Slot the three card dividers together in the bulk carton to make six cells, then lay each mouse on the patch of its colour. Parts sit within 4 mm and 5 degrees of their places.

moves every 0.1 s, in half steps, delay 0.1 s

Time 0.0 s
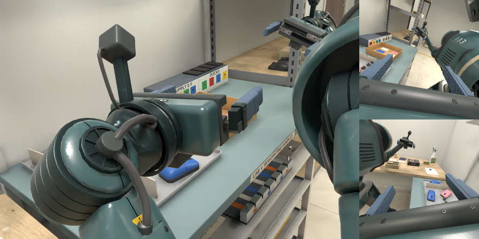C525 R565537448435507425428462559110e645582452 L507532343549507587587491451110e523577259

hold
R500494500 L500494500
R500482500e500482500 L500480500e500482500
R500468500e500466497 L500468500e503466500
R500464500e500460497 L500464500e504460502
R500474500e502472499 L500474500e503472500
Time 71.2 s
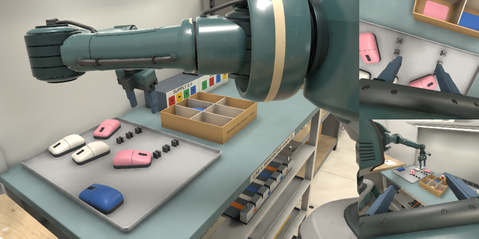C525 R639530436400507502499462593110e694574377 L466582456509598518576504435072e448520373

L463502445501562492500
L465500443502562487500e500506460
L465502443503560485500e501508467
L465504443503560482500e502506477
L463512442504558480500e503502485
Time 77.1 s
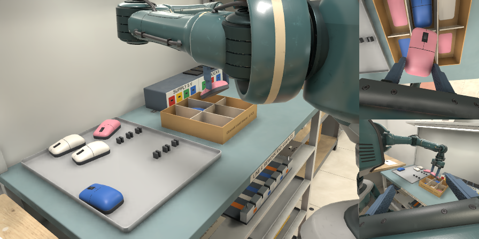C525 R639530436400507502499462593110e694575378 L526576479505599491584501554057e474516424

L584500555492454491500
L573506548495470494500
L555512537499484496500
L530510519502494499500
hold
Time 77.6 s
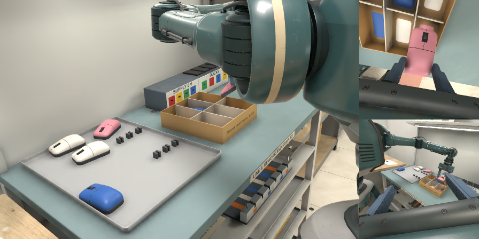C525 R639530436400507502499462593110e694575378 L544578491514598488564501577057e492518436

hold
hold
L501510504
L501524507500500503500
L500540506
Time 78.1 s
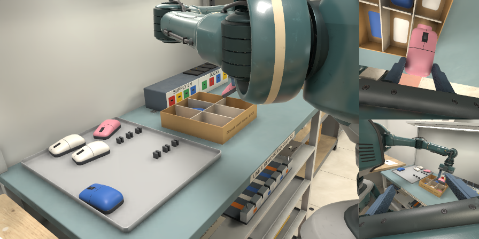C525 R639530436400507502499462593110e694575378 L545579491513598488564500577057e493519436

L498548504501500502500
L497556503
L497554503
L498542501
L498528501
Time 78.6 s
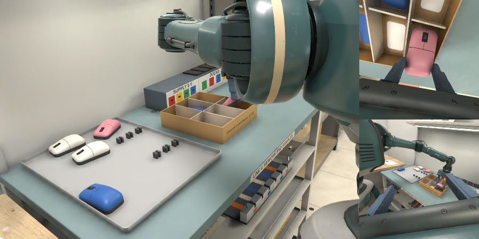C525 R639530436400507502499462593110e694575378 L544593492512599489564501577057e495525437

L498520501
L498514501
L500508500
hold
hold
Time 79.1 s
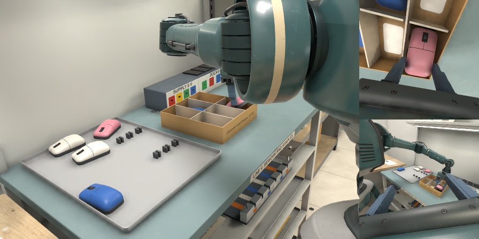C525 R639530436400507502499462593110e694575378 L544597492512599489564501577057e496527437

L500500500500500500510
hold
hold
hold
L500498500
L500486500
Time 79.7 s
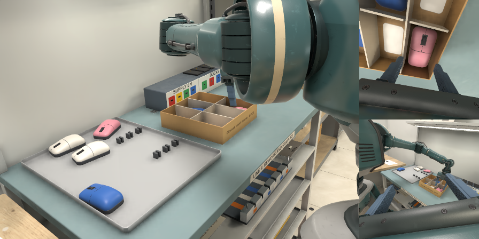C525 R639530436400507502499462593110e694575378 L544597492512599489564501577067e496527437

L500468500
L502450499
L502440499
L500444500
L500458500
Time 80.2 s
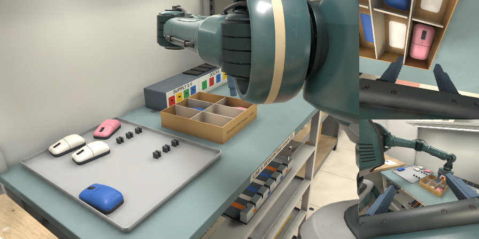C525 R639530436400507502499462593110e694575378 L544586492512599489564501577067e495523437

L500478500
L500492500
hold
hold
L479502491501500502505
L455502481503496503500
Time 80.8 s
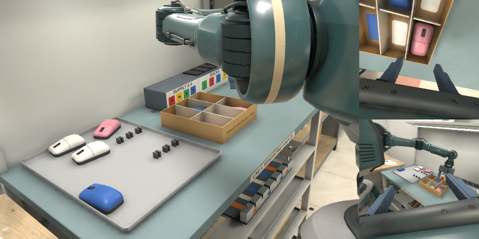C525 R639530436400507502499462593110e694575378 L544582492512599489564501577067e493520436

L426500472507486505500
L409500467512478508500
L402500465516470513500e415484441
L402500465517464514500e424484439
L402500465515460514500e433488437
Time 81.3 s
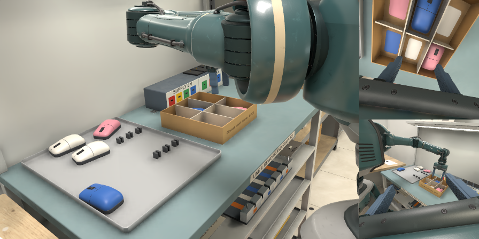C525 R639529436400507502499462593110e694574378 L525582485506600499552498585072e476518426

L398502464513458512500e437496433
L398500464510458512500e443494430
L399498462508460512500
L401500461503460510500
L400500460503460510500
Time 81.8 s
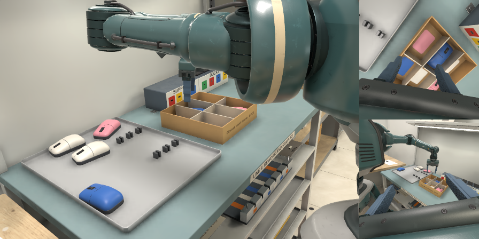C525 R639530436400507502499462593110e694575378 L496581475491599511515491598072e459516405

L398500458499458511500
L400500460496458511500
L400500460493458514500
L400500457490460513500
L401500455489460515500
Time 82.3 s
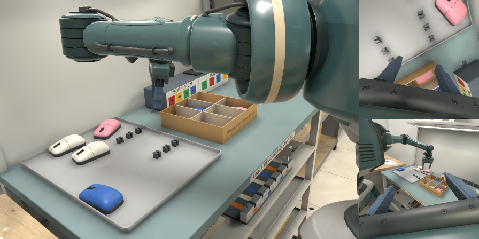C525 R639530436400507502499462593110e694575378 L472581466479598504482492598072e453518395

L401500455487458516500
L403500454484458519500e498496491
L403504454480460520500
L405512457482466518500
L411526460485472516500
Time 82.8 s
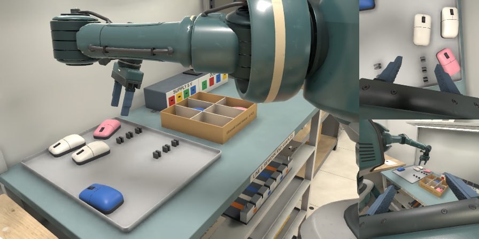C525 R639529436400507502499462593110e694574378 L446581454466592482448498585072e451518390

L436538471489484512500
L462542483494492508500
L486528493
L496510498
hold
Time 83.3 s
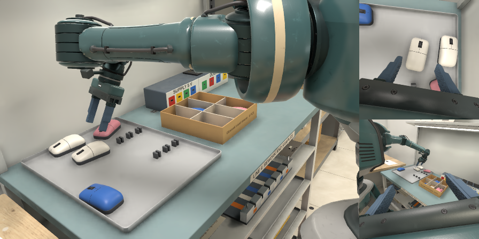C525 R639530436400507502499462593110e694574378 L432589447462587468436500577072e452520392

hold
L500518497502502499500
L499536493
L499552493500504500500
L500558497500504500496
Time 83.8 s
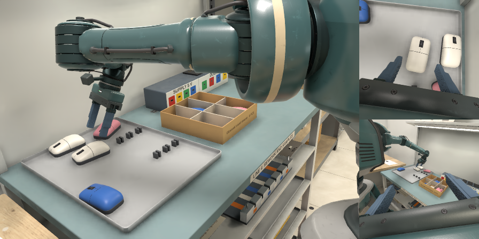C525 R639530436400507502499462593110e694574378 L432594446462587470437500578072e452521391

L500552500
L500542500502502499496
L501528502
L500518500500500500500
hold
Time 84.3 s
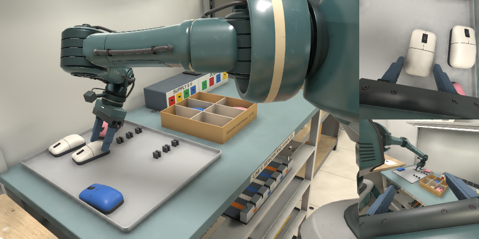C525 R639530436400507502499462593110e694574378 L432605446462588471439500579064e453524393

hold
L500500500
L500500500500500500496
hold
hold
L500500500500500500496
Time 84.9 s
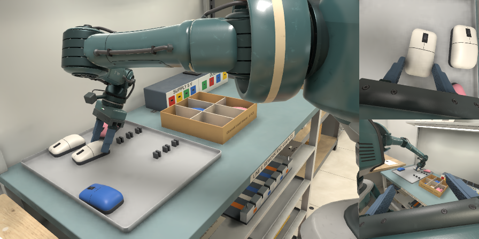C525 R639530436400507502499462593110e694574378 L432606446462587470439500579060e453525394

hold
L500500500500500500496
hold
L500500500500500500496
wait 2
L499492498500500500509
L496482498
L495478497
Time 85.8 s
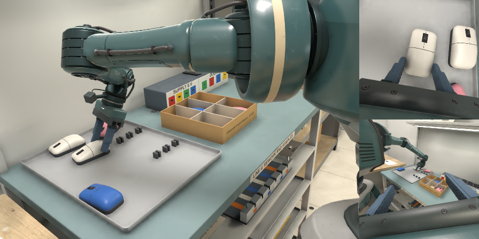C525 R639530436400507502499462593110e694574378 L431605446462587470439500579057e453525394

L495480497
L497488497
L499494498
hold
hold
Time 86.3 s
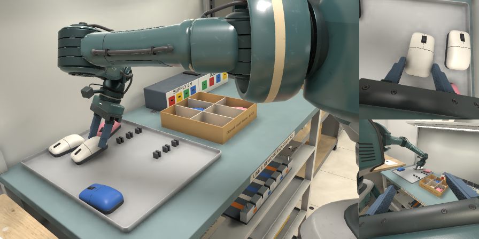C525 R639530436400507502499462593110e694574378 L431602445462587470439500579057e452524392

L500490500500500500505
L500474500e496486493
L503444503
L510420505500504500500
L529412522500514500500
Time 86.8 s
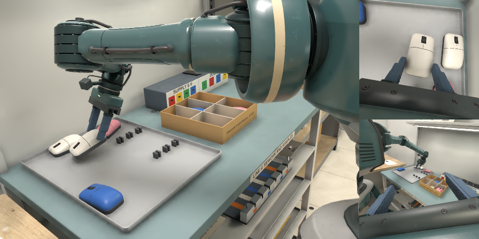C525 R639530436400507502499462593110e694574378 L431591446461588471440500580057e451520389

L551418538500524500500
L571438555499532498500
L582458564500540497500
L588478569502542496500
L591486569503544495500e522484547
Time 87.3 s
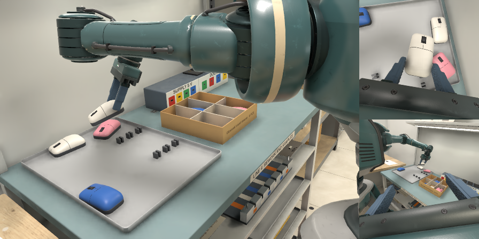C525 R639530436400507502499462593110e694574378 L447577458457588482462500593057e453517394

L594494570502544493500
L595498571503544492500
L595500571502542490500
L592500571501542489500
L594500570500544487500
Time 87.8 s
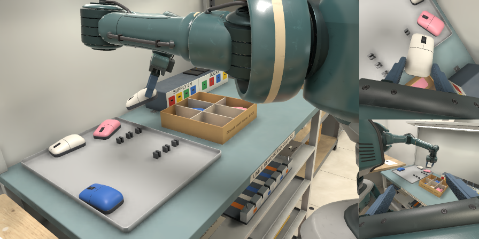C525 R639530436400507502499462593110e694575378 L472576476460592500501500600057e460515407

L595500568498544486500
L595500568497544484500e546492550
L594500567496542483500
L596498566494542484500
L597498564493542482500
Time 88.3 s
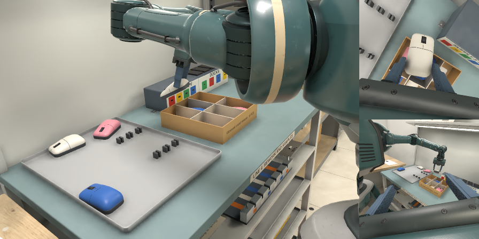C525 R639530436400507502499462593110e694575378 L499576496478597510543500590057e475514424

L596500566491538484500
L592500564493532485500
L575508551495522491500
L555512537
L528510521
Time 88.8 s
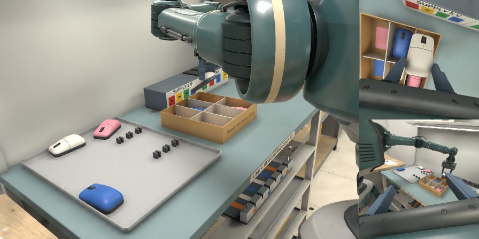C525 R639530436400507502499462593110e694575378 L521578510491599507563500578057e495517437

hold
hold
L499498498500502500500
hold
hold
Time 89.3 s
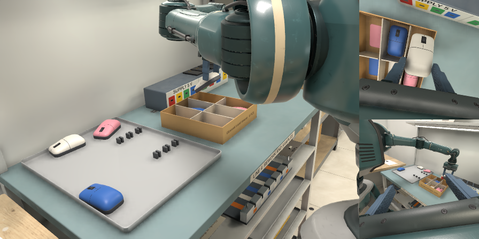C525 R639530436400507502499462593110e694575378 L522579511491599508563500577057e496518438

L496510498503498503500
L495524497507498508500
L496540498
L497550500503500503500
L498556501
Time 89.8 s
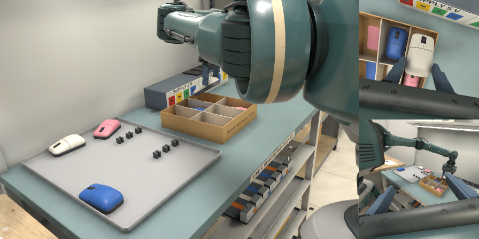C525 R639530436400507502499462593110e694575378 L521586510487599511563500578057e495521437

L498552501
L498540501
L498528501
L498518501
L498514501
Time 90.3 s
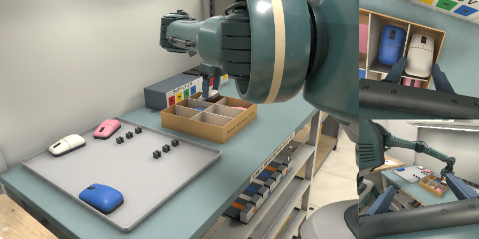C525 R639530436400507502499462593110e694575378 L521596511487599511563500578057e497526437

hold
L500502500
hold
hold
L500500500500500500510
hold
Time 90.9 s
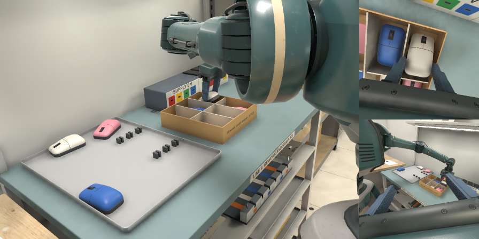C525 R639530436400507502499462593110e694575378 L521597511487599511563499578057e497526438

hold
hold
L500492500
L500478500
L500458500
L502444499
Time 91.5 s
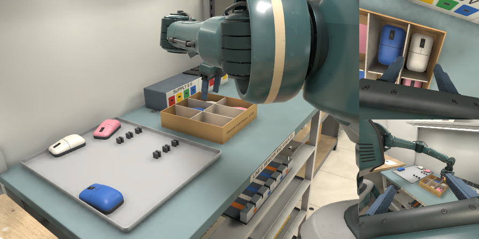C525 R639530436400507502499462593110e694575378 L521595511487599511563500578067e496525437

L502440499
L502452499
L500468500
hold
hold
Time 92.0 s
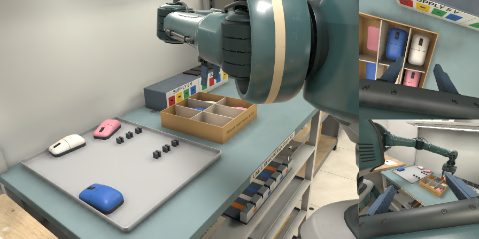C525 R639530436400507502499462593110e694575378 L521582511487599511563499578067e495519437

L500500500
L500500500
L488500495500500500497
L469500485503500500500
L446500467506498500500
L429502445510498502500
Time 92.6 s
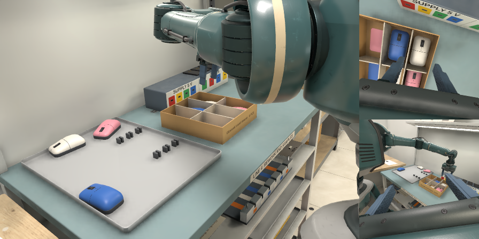C525 R639530436400507502499462593110e694575378 L518582509487598512563499578064e492519436

L425502428511500504500
L428500416511500504500e401488419
L435500411511500504500e412488412
L438502409508500503500
L440502409507500505500
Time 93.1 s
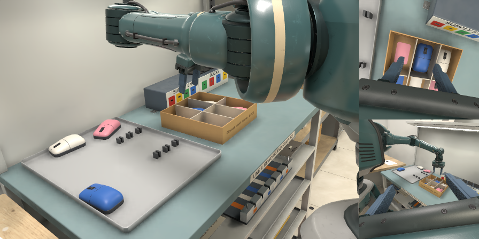C525 R639530436400507502499462593110e694575378 L499581491484596522562493578064e467516417

L440500409507498505500
L441502406507498505500
L441502406504500505500
L442500408504500505500
L442500408502498506500
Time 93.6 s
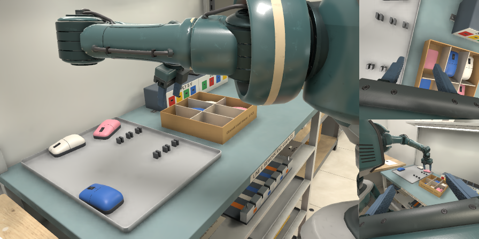C525 R639530436400507502499462593110e694575378 L483581467480594528562490578064e451519390

L441502406502498506500
L441502406501498504500
L442502405501498504500
L442500405501498507500
L444500403501498507500
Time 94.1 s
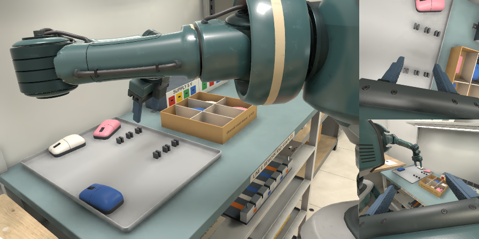C525 R639530436400507502499462593110e694575378 L468581442475592531562491578064e448523358

L448502402500498506500e538512378
L451502400498498507500
L455502399498496507500
L461502396498496507500e570500388
L468502395498498507500e581496394
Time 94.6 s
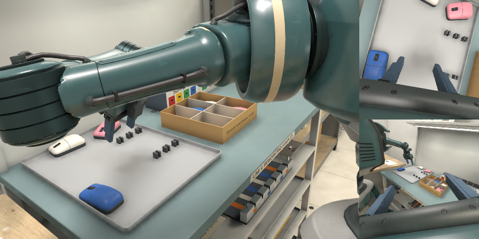C525 R639530436400507502499462593110e694574378 L454581416468590530561495579064e458525326

L479508402497498505500e581490407
L491516416497498505500
L500522429e561456448
L505526441498498501500e536410477
L513534454e514406498
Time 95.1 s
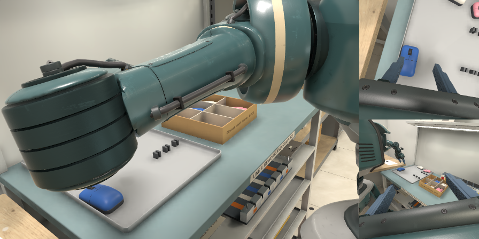C525 R639530436400507502499462593110e694575378 L449584392464589528560500580064e478520304

L518532472e504444507
L511520488e501484502
Le498496501
L500500500
hold
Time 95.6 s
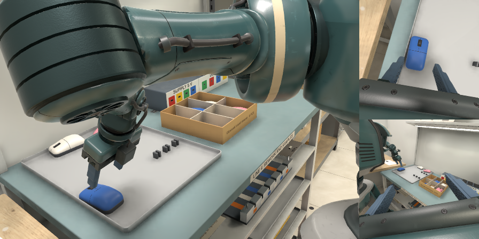C525 R639530436400507502499462593110e694574378 L452589386463589527559500580064e480507304

L496504501497500497473
L488510505491500489500e464470538
L481516508486500483500e447454558
L478520514483500477500
L482526513485500479500
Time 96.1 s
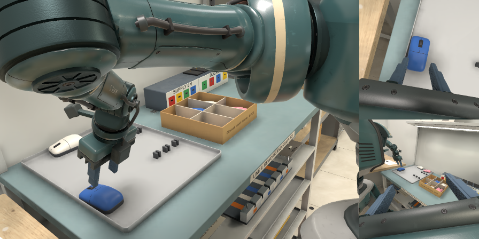C525 R639530436400507502499462593110e694574378 L450591386469593522559501581041e474502310

L491534508
L497536503497500497500
L498534501
L500528500
L500518500
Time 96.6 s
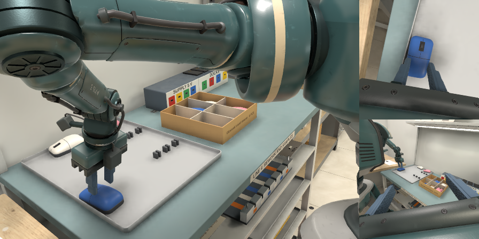C525 R639530436400507502499462593110e694574378 L447600388479597515559500581037e465503320

L500508500
L500508500
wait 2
L500504500
L500502500
L501502502
L504502505
